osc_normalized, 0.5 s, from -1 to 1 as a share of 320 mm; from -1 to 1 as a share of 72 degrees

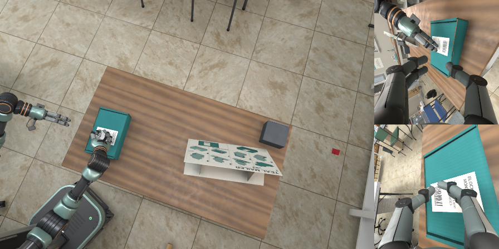R 684 9 114, 36 65 -67, 36 -76 -54, 15, tips 0 -11 145, 12 10 146, -12 31 150. L 612 133 212, 37 -70 -62, -28 55 -79, 35, tips 0 26 146, 12 -25 147, -12 -25 146. Base. Camera 781 -491 1327, 18 17 -97, 67 -74 -1

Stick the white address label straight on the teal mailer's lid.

[-0.001, -0.002, -0.071, 0.000, 0.000, 0.000, 0.95, 0.000, 0.000, 0.000, 0.000, 0.000, 0.000, 0.000, -0.052, -0.009, 0.000, -0.002, 0.000, 0.000, 0.000, 0.000, 0.45, 0.000, 0.000, 0.000, 0.000, 0.000, 0.000, 0.000, 0.000, 0.000, 0.000, 0.000, 0.000]
